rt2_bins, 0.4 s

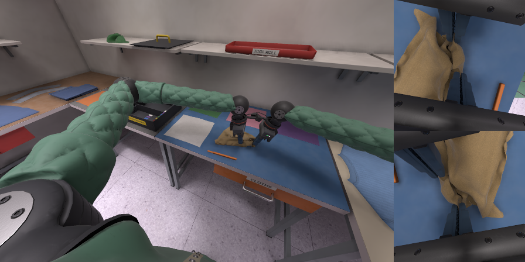R 711 -50 793, -2 24 -97, 100 9 0, 2. L 683 25 798, 1 -24 -97, -100 -3 0, 2. Base. Camera 140 34 1295, 69 31 -66, 41 -91 0

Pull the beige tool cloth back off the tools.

0 122 125 136 128 128 128 255 128 128 128 128 128 128 255 128 128 128
